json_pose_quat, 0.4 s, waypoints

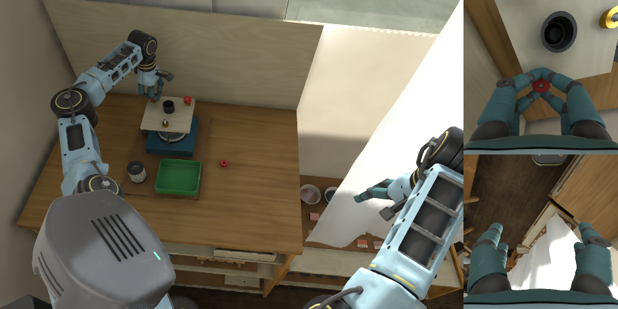R 560 -108 475, 0 0 -100, 0 100 0, 112, tips 19 -66 131, 19 66 131, -19 66 131, -19 -66 131. L 357 685 201, 0 0 -100, -76 -65 0, 0, tips 20 4 129, 19 -4 130, -19 -6 130, -19 4 130. Base. Camera 137 -150 1052, 33 46 -82, 86 -51 5
{"right": {"position": [0.560, -0.108, 0.475], "rotation": [0.001, 0.000, -1.000, 0.001], "gripper": 0.112, "thumb": [0.019, -0.066, 0.131], "index": [0.019, 0.066, 0.131], "middle": [-0.019, 0.066, 0.131], "ring": [-0.019, -0.066, 0.131]}, "left": {"position": [0.357, 0.685, 0.201], "rotation": [0.002, 0.909, -0.416, -0.002], "gripper": 0.000, "thumb": [0.020, 0.004, 0.129], "index": [0.019, -0.004, 0.130], "middle": [-0.019, -0.006, 0.130], "ring": [-0.019, 0.004, 0.130]}, "base": [0.000, 0.000, 0.000]}

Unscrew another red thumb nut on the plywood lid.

{"right": {"rotation": [0.000, 0.000, -1.000, 0.000]}, "left": {"position": [0.357, 0.685, 0.202], "rotation": [0.001, 0.992, 0.124, -0.003], "thumb": [0.019, -0.007, 0.124], "index": [0.019, 0.014, 0.119], "middle": [-0.019, 0.012, 0.120], "ring": [-0.019, -0.014, 0.119]}}
